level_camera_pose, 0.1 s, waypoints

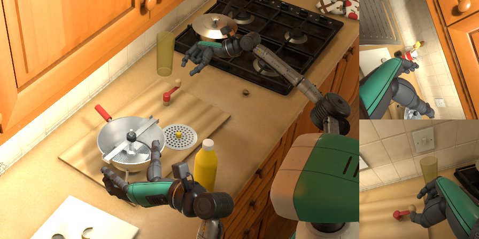R 85 1185 1557, -63 67 -38, -51 0 86, 21, tips 15 22 124, 15 72 125, 6 44 74, -10 40 66, -22 39 59. L -58 891 854, -34 5 94, 85 -41 33, 96, tips 15 12 123, 21 -106 124, 4 -106 125, -13 -107 122, -28 -104 102. Base. Camera 1307, 3 67 74, 100 -5 0
R521796639437567462449500586021t500500500i500500500m500500500r500500500l500500500 L485723464466505594585459533096t500500500i500500500m500500500r500500500l500500500 B500500500

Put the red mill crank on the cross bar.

R523797643435566461449500586022t500499500m501500499l501500499 L485723463 B500500501
